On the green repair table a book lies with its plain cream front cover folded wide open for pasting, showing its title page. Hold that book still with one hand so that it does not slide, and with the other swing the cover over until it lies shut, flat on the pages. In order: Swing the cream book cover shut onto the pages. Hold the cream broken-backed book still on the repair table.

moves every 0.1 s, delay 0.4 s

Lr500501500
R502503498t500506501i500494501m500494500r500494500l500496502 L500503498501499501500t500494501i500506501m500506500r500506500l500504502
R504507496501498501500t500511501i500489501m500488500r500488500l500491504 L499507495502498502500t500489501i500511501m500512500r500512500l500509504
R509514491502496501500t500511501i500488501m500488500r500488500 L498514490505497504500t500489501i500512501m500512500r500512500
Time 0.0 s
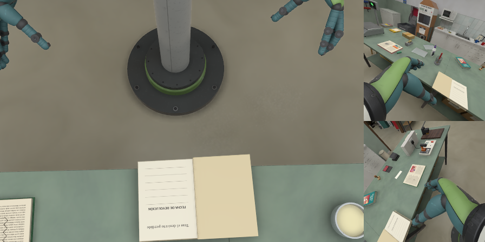C574 R419667328539562432409535479096t515488623i521606624m504606625r487607622l472604602e357663405 L560667343451564441425504566096t515512623i521394624m504394625r487393622l472396602e628684423

R513522487502495502500t500512500i500488500m500488500r500488500 L498522486507495507500t500488500i500512500m500512500r500512500
R517528483502494503500t500512500i500489500m500488500r500488500l501495503 L498529482509493509500t500488500i500511500m500512500r500512500l501505503
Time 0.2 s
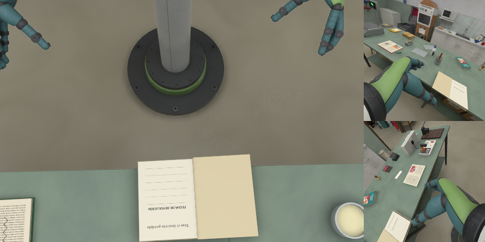C574 R419667328539562432409535479096t515488623i521605624m504606625r487607622l472604602e357663405 L560667342451564441425503566096t515512623i521395624m504394625r487394622l472396602e628684423

R519531481503493503500t500512500i500489500m500488500r500488500l501491503 L498531479510492510500t500488500i500511500m500512500r500512500l501509503
R519533479503492502500t500513500i500489500m500488500r500488500l501487503 L497533478511492510500t500487500i500511500m500512500r500512500l501514503
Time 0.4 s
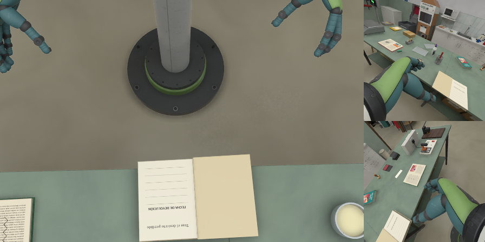C574 R420669327540563433409535478086t515496624i521597626m504598625r488598622l472598605e357664404 L560669341451564441423500564086t515504624i521403626m504402625r487402622l472402605e628684422

R519532479503492502500t500501500i500500499m500500499r500495500l500490501 L497533478511492510500t500489500i500511500m500512500r500512500l500516501
R520532480503493503500t501512499i500495499m500498499r500495500l500492500e511507483 L498533479511492511500t500490500i500510500m500510500r500505500l500512500
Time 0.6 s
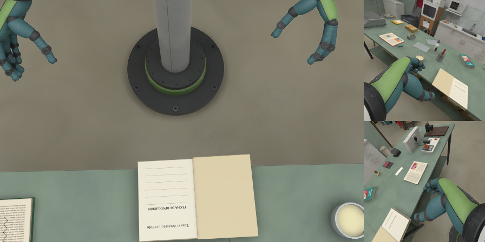C574 R425677323542565437409533474069t515505624i521588626m504589625r488589622l472595607e359666401 L559676336449565443420489559069t515495624i521412626m504411625r488411622l472405607e626688418

R521533479503492503500t499500500i500497500m500497500l500499500e512506482 L499533478511492511500t500498500i500506500m500505500r500505500l500504500
R520532479503492503500t500503500m500496501r500496500l500496500 L498533478511492510500t500498500i500503500m500503500r500503500l500503500
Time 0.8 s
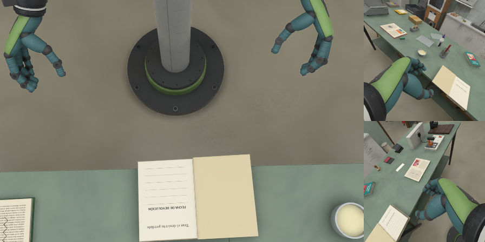C574 R429684318545568441410532469055t515512624i521581626m504582625r488582622l473587609e361668397 L559684331447565446418478553055t515488624i521419626m504418625r488418622l473413609e623692414

R519533479503493503500t500501500i500497500m500496500 L497534478511492510500t500501500m500501500e488512488
R520533479502493503500t501508499i500496500m500499500 L498534478511492511500t500491498i500505499m500503499
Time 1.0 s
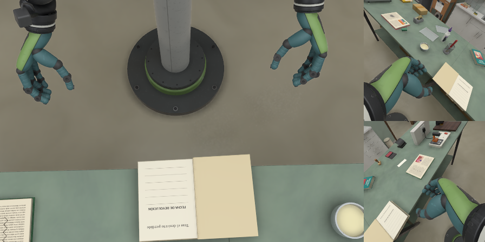C574 R434692314546570445412531465053t515514624i521581625m504582625r488579622l473581609e364670393 L558691327445565448418466546041t515482624i521426626m504426625r488425622l473423609e620695411

R521533480502492503500t502524495i500488498m500494499 L498533478511492511500t500498500i500501500m500501500
R520533480503492503500t500504500i500497500m500498500 L497533478511492510500t500493499i500504499m500502499
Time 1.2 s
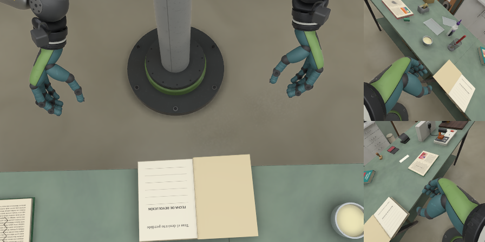C574 R437697311547572449413530461046t515517624i521578625m504579625r488577622l473581609e365670391 L558696323443565450418459540038t515481624i521428626m504427625r488426622l473424609e619697410

R520533479503492503500t499493501i500503500 L497533478511492510500t500502501i500498501m500499501
R521533479503492502500i500506501e520509483 L498533479510492510500i500498500m500499500
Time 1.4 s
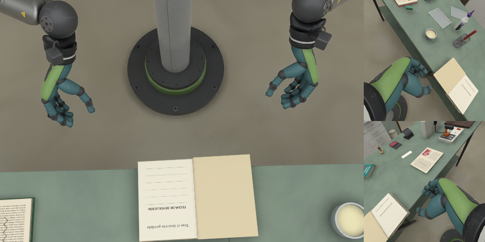C574 R442705306548574453414529457044t515518624i521576625m504577625r488575622l473578609e368673387 L557704318441564452420449531037t515480624i521428626m504428625r488428622l473426609e616700407

R520532480503493502500e521508484 L497533479510492510500
R520532480502493503500e522510484 L496533479511492511500
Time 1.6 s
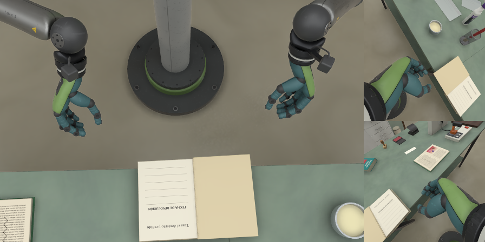C574 R448714301549577459417527451024t516532622i521569624m504574625r488575622l473577609e374677381 L556713312437563454424438519031t515476624i521431625m504430625r488428622l473426609e611704403

R520532481502493503500 L496533480510492510500
R519530483503493503500 L496530482509492509500
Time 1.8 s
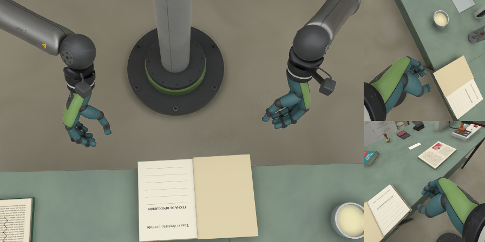C574 R451720298550578463419527448035t515523624i521573625m504575625r488575622l473577609e376679379 L556719309435562455427433512031t515476624i521431625m504429625r488428622l473426609e609706401

R517526485502494502500 L495526484508493508500
R513520488501496502500 L496520488507495506500
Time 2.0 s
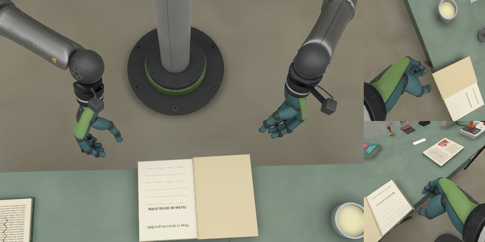C574 R456727294550580468422527444041t515519624i521575625m504575625r488575622l473577609e381680376 L555726304433560456432426502033t515477624i521429625m504429625r488428622l473426609e605708399

R508513492501497501500 L498513493505497504500
R504507496 L499507496502498502500
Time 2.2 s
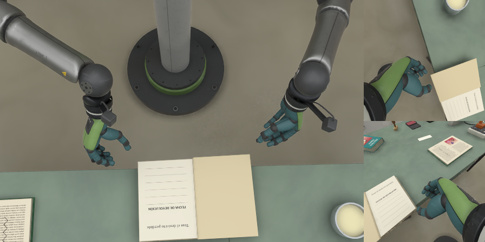C574 R460734290550582472424526440041t515519624i521575625m504575625r488575622l473577609e386683372 L554733300431558457439421492034t515478625i521429625m504429625r488428622l473426609e601711396

hold
hold
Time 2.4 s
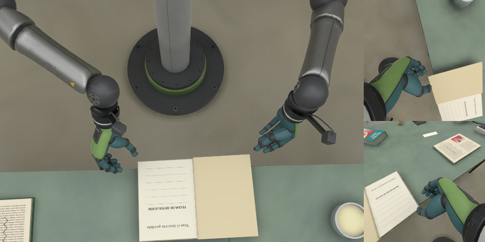C574 R464740287550583476427526437041t515519624i521575625m504575625r488575622l473577609e391686370 L552739296429557457444419484034t515478625i521429625m504429625r488428622l473426609e597712393

hold
R502503499 L500504499
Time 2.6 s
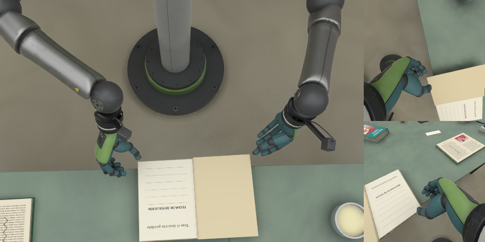C574 R465742286550584477428526436041t515519624i521575625m504575625r488575622l473577609e394687368 L552741295429556458447418481034t515478625i521429625m504429625r488428622l473426609e595713391

R504506498 L498508498
R507510497 L496512497
R508513496 L494514496
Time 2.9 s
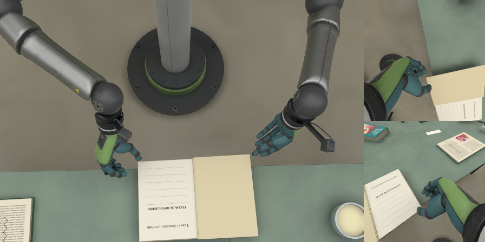C574 R465743285550584477428526436041t515519624i521575625m504575625r488575622l473577609e394687368 L552741295429556457447418481034t515478625i521429625m504429625r488428622l473426609e594713391

R508515496e510504496 L491514494
R507515497 L489512493
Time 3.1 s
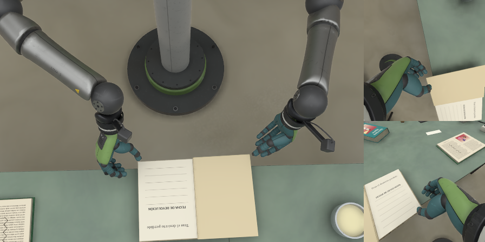C574 R466743285550584477428526436041t515519624i521575625m504575625r488575622l473577609e394688368 L552742295429556457447418481034t515478625i521429625m504429625r488428622l473426609e594713391

R504514498 L487507492
R502514499 L485504491
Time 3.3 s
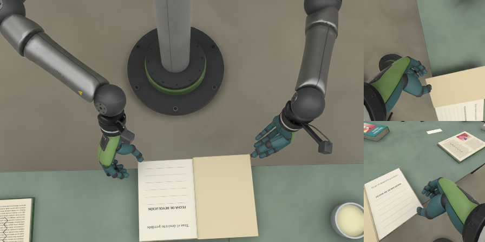C574 R468746285550584477428526436041t515519624i521575625m504575625r488575622l473577609e397690367 L551745294429556457447418481034t515478625i521429625m504429625r488428622l473426609e592714391

R501510499 L485502491e489496491
R501506500 L486501492e490495491
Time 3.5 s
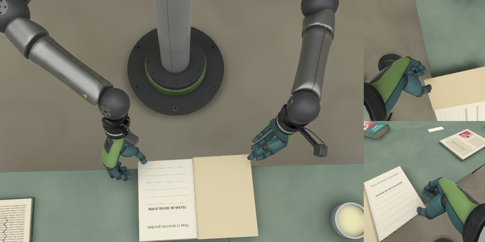C574 R469749284550584477428526436041t515519624i521575625m504575625r488575622l473577609e398690367 L549748293429556457447418481034t515478625i521429625m504429625r488428622l473426609e591715390

Rt500501500 L489500493
R500505500 L492500495
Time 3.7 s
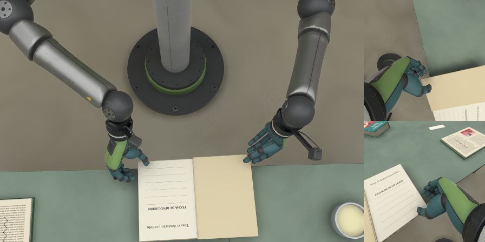C574 R470752283550584477428526436041t515519624i521575625m504575625r488575622l473577609e400691366 L547750291429556458447418481034t515478625i521429625m504429625r488428622l473426609e589715389

Rt499502500 L497501498
hold
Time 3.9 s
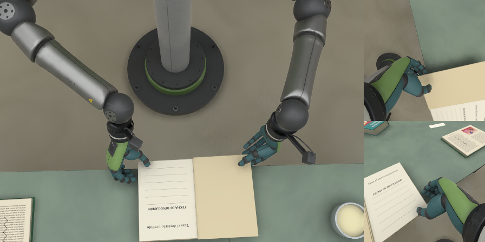C574 R470754283550583477428526436042t515518624i521575625m504575625r488575622l473577609e400692366 L542750289429556457447418481034t515478625i521429625m504429625r488428622l473426609e585714386

Rt499503500
hold
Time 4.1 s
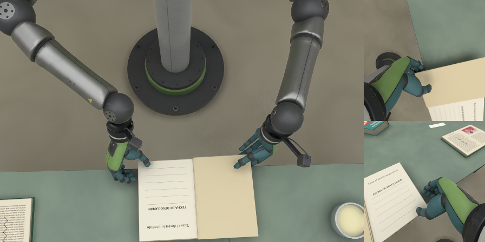C574 R470754283550583477428526436042t516517624i521575625m504575625r488575622l473577609e400692367 L540750288429556457447418481034t515478625i521429625m504429625r488428622l473426609e584714385

Rt499504500i500498500m500498500r500497500l500497500
Rt499509500i500495500m500496500r500495500l500495500 L499497500498501499500
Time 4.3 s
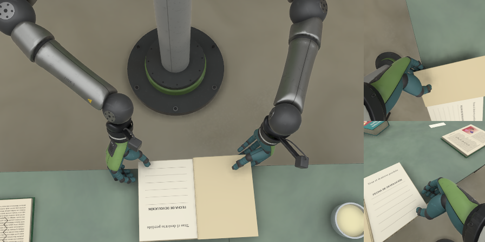C574 R470754283550583477428526436043t516517624i521575625m504575625r488575622l473577609e400692367 L540750287429556457447418481034t515478625i521429625m504429625r488428622l473426609e583714384

Rt499511500m500496500r500495500l500495500 L498494499496503498500
R501505500t499506500i500496500m500496500r500495500l500495500 L497489499493505495500
Rt499507499i500496500m500496500r500495500l500495500 L495484499490506493500
Rt499507499i500496500m500496500 L492482499488507491500
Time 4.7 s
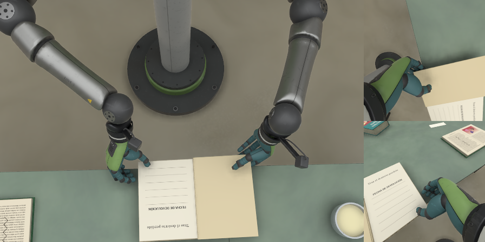C574 R470754283551583477428526436042t516517624i521574625m504575625r488575622l473577609e400692367 L540750287429556457447418481034t515478625i521429625m504429625r488428622l473426609e583714385

Rm500496500r500498500 L490482499487508491500
L488481499486508491500
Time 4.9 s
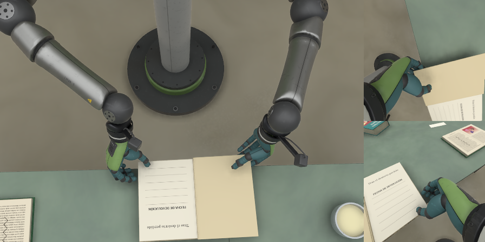C574 R470754283551583477428526436037t516519625i521571625m504572625r488571622l473573609e400692367 L539749287429556457445418484034t515478625i521429625m504429625r488428622l473426609e584714385

Rt498506500 L487482499486509490500
Rt497502500m500501500r500496500l500496500 L485483499487509490500
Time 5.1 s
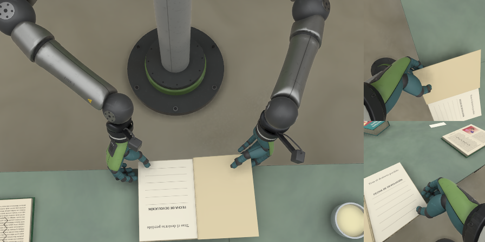C574 R470754283551583477428526436034t516520625i521569625m504569625r488568622l472570609e400692367 L538745287430556456440420493034t515478625i521429625m504429625r488428622l473426609e585713386

Rr500495500l500495500 L484485499487508490500
Rt497503499i500499500m500499500r500501500l500501500 L482486499486508490500e502497499
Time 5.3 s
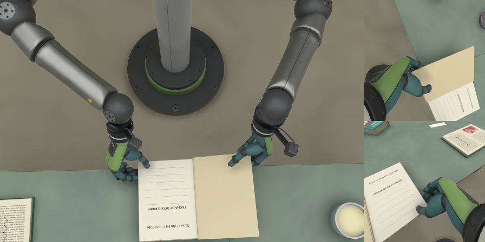C574 R470754283551583477428526436030t517522625i521566625m504567625r488566622l472568609e400692366 L536741287432557454434425504034t515478625i521429625m504429625r488428622l473426609e587713386

Rm500499500 L481488499486508490500
L481489499486508491500
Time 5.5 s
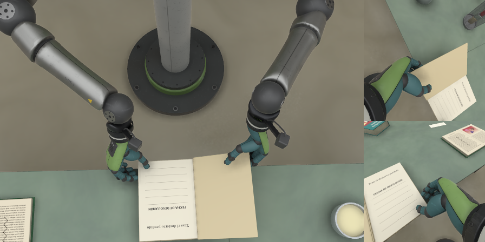C574 R470754283551583477428526436028t518523625i521566625m504566625r488566622l472568609e400692367 L533736286433557453428433520034t515478625i521429625m504429625r488428622l473426609e588713387

Ri500498500r500495500l500495500 L480491499486508491500
L480494499486508490500
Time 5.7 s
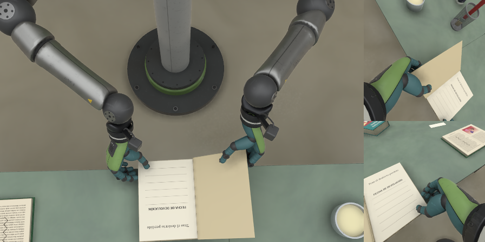C574 R470754283551583477428526436029t518523625i521566625m504566625r488563622l472565609e400692367 L530733286435558451426439528034t515478625i521429625m504429625r488428622l473426609e588713387

L478495499486508490500
L478497499486507490500
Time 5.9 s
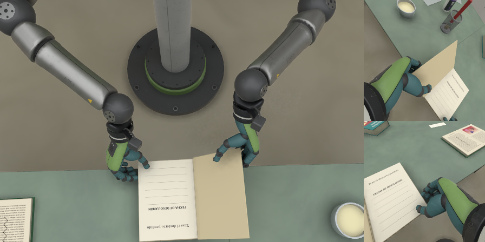C574 R470754283551583477428526436028t518523625i521566625m504566625r488565622l472567609e400692366 L526730286436558449423449538034t515478625i521429625m504429625r488428622l473426609e588712386

L478499499486507490500e493502498
L478501499486506490500e493502498
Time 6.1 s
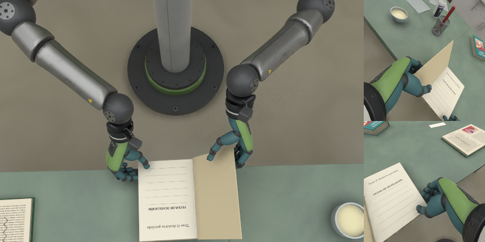C574 R470754283551583477428526436028t518523624i521566625m504565625r488565622l472567609e400692366 L522728286437557447422459548034t515478625i521429625m504429625r488428622l473426609e587712386

L478502499486506489500
L479505499487506489500
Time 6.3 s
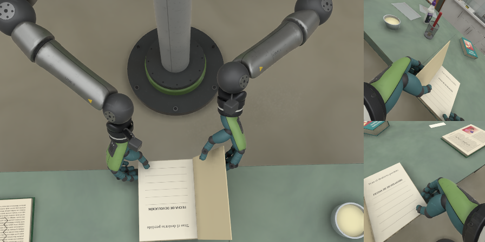C574 R470754283551583477428526436028t518522624i521565626m504565625r488560622l472562609e400692366 L516727285439555444423474558034t515478625i521429625m504429625r488428622l473426609e585714386

L479507499486507489500
L479509499486507489500
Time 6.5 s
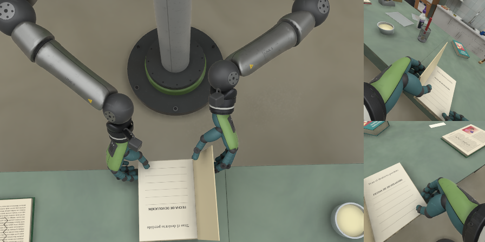C574 R470754283551583477428526436028t518522624i521565626m504565625r488560622l472562609e400692366 L511726285440554441424487564034t515478625i521429625m504429625r488428622l473426609e584714385

L480511499487506489500
L481513499487506488500e489505499
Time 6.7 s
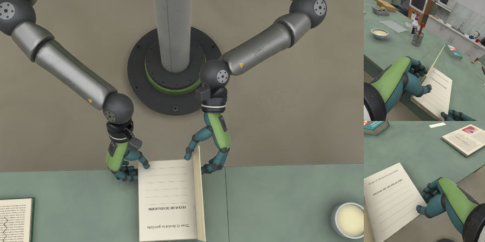C574 R470754283551583477428526436028t518522624i521565626m504565625r488560622l472562609e400692366 L508726285442553438426497567034t515478625i521429625m504429625r488428622l473426609e583715385

R500504501 L483513500488506488500
R501501503501500500500 L483514500488508487500
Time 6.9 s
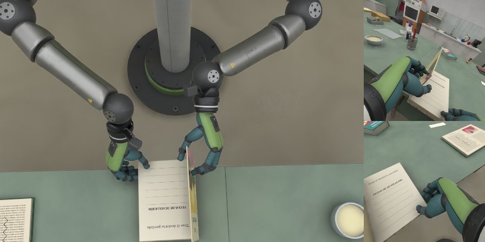C574 R470754283551583477428526436028t518522624i521565626m504565625r488560622l472562609e400692366 L503728285443552436430511571034t515478625i521429625m504429625r488428622l473426609e580717385

R502498505502500499500 L485517500489509487500
R501498508504500497500 L488517500490509488500
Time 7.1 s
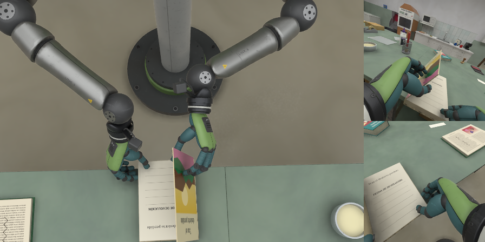C574 R470754283551583477428526436028t518522624i521565626m504565625r488560622l472562609e400692366 L498730284445550434435524572034t515478625i521429625m504429625r488428622l473426609e578719385

R499499510506499496500 L489517500491509488500
R498500512505499498500 L491516502492508488500e498500499
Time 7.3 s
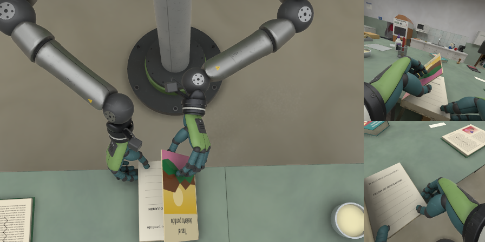C574 R470754283551583477428526436028t518522624i521565626m504565625r488560622l472562609e400692367 L495733284446549431441536572034t515478625i521429625m504429625r488428622l473426609e576719385

R498501511503499502500 L493514504493508490500e500499499
R500503508498499507500i500500499r500506500l500506500 L495510506495507493500
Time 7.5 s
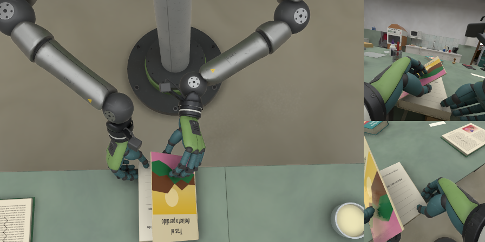C574 R470753284551583478428528436026t516525624i521566626m504565625r488560622l472562609e400692367 L491736284447549431451548572034t515478625i521429625m504429625r488428622l473426609e574721385

R501504504494499512500i500501500 L497509507496505494500
R502505501492499513500e511497494 L499506508497503496500
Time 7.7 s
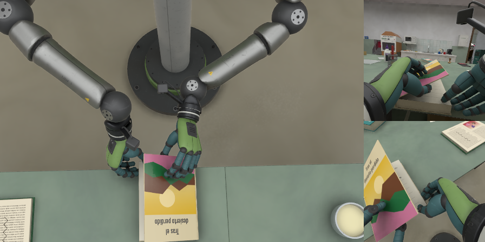C574 R470753286554582482429533437025t515526624i521566626m504565625r488560622l472562609e398692367 L488740284447549431460558571034t515478625i521429625m504429625r488428622l473426609e573722385

R503504499492500512500 L500504508498502498500
R502504498493500510500 L500504508
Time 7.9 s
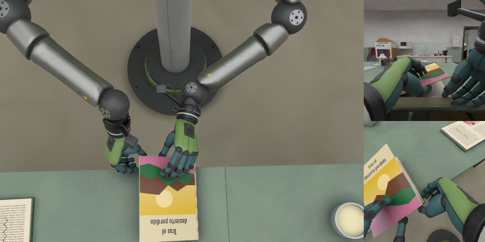C574 R470753289553583484429533438024t515526624i521564625m504565625r488560622l472562609e397692368 L487743285447549431470565570034t515478625i521429625m504429625r488428622l473426609e573721385

R502504499494500508500 L500505507500501499500t499502500
R501503499496500506500 L500505506t498504500
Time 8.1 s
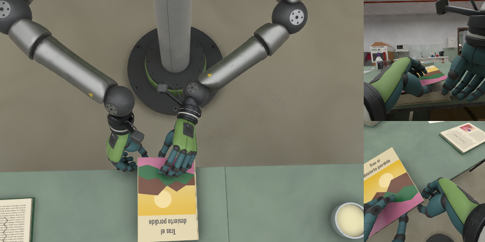C574 R470755290544588480427522435024t515526624i521565625m504565625r488565622l472567609e400691366 L486745287446550432477569569034t515478625i521429625m504429625r488428622l473426609e574722386

R501501499498500504500i500498500r500494500l500494500 L500506506
L500503505
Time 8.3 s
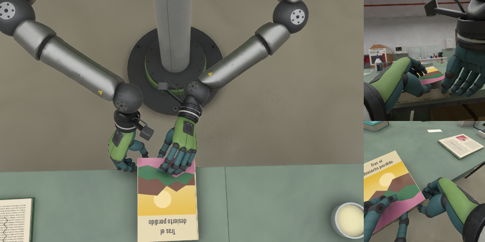C574 R470755290538589475426514434025t515526624i521565625m504565625r488566622l472568609e401691366 L486746288446550432478570568032t516476624i521429625m504429625r488428622l473426609e574722386

L499501504t501500500
Lt501499500
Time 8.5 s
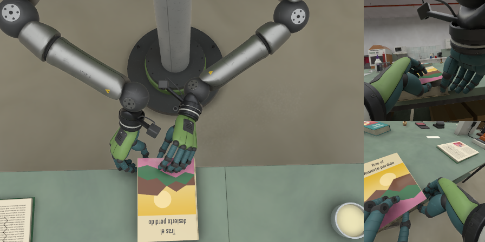C574 R470756289532590471425505434025t515526624i521565625m504565625r488566622l472568609e404692365 L486747290446550432479570568032t516476624i521429625m504429625r488428622l473426609e575723387

Rt500503500i500502500r500506500l500506500 L500500501
hold
